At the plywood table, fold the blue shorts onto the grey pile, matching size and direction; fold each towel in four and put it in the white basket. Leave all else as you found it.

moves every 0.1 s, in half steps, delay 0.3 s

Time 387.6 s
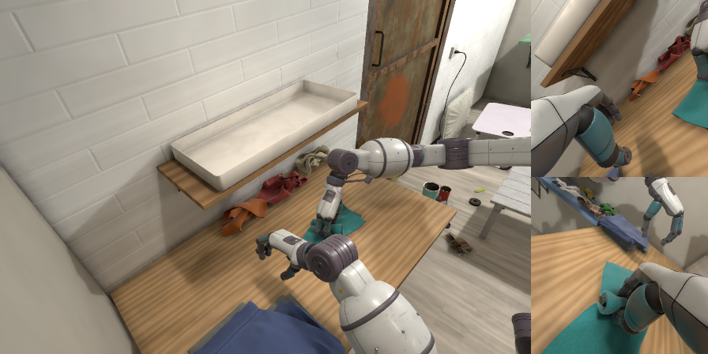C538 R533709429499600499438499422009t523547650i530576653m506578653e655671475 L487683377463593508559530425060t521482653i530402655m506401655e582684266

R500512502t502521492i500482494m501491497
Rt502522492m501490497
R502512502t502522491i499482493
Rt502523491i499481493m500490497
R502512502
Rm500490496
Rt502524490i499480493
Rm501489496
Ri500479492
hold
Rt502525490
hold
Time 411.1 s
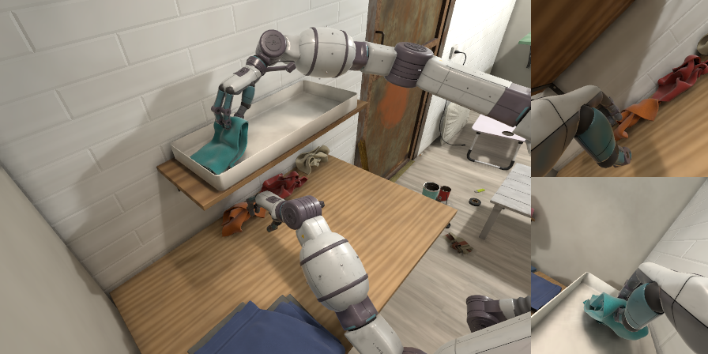C538 R463602445470592473432460439004t521549651i527575655m505574655e602589489 L476689428466592520558537427060t521482653i530402655m506401655e556694304

R518522518
R520518520e518502520
R520516518500498498500
R520516518
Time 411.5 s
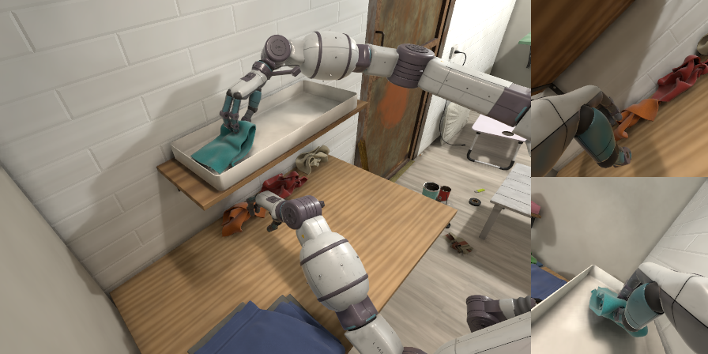C538 R467608449472593475432462438004t521549651i527575655m505574655e606592493 L476689428466592520558537427060t521482653i530402655m506401655e556694304

R518516516
R518520516
R518518518
R516516516500498500500i502476490
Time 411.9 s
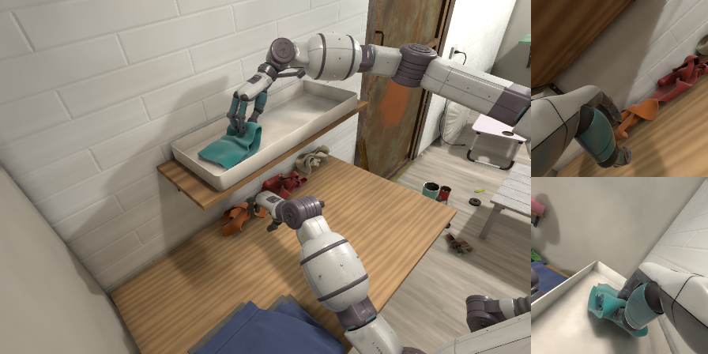C538 R472611452473593474432463437004t521549651i527575655m505574655e610593497 L476689428466592520558537427060t521482653i530402655m506401655e556695304

R511510511
hold
Rt503528488
hold
